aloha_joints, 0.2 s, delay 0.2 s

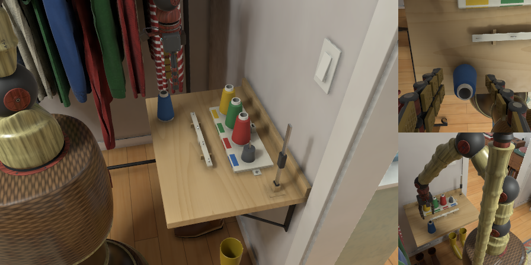R joints -23 4 32 103 0 39 32, 492 208 167, 2 0 -100, -16 -99 0, 63. Torso joints 245. Base. Camera 221 -722 786, 27 69 -67, 93 -37 0
[-0.402, 0.063, 0.563, 1.805, 0.003, 0.675, 0.559, 0.47, 0.245, 0.000, 0.000, 0.000]

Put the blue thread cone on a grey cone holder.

[-0.457, 0.031, 0.595, 1.867, 0.014, 0.621, 0.606, 0.47, 0.245, 0.000, 0.000, 0.000]
